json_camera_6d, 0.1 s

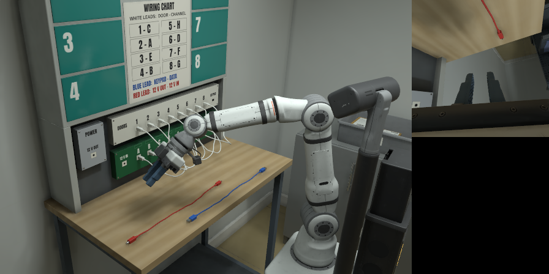R -178 135 1183, -66 75 -1, 45 38 -81, 22. Base. Camera 774, 2 -91 -41
{"arm": {"position": [-0.178, 0.135, 1.183], "rotation": [0.605, 0.536, 0.588, 0.445, 0.385, -0.809], "gripper": 0.022}, "base": [0.000, 0.000, 0.000]}

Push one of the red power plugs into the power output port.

{"arm": {"position": [-0.191, 0.192, 1.173], "rotation": [0.537, 0.503, 0.677, 0.594, 0.345, -0.727], "gripper": 0.022}, "base": [0.000, 0.000, 0.000]}
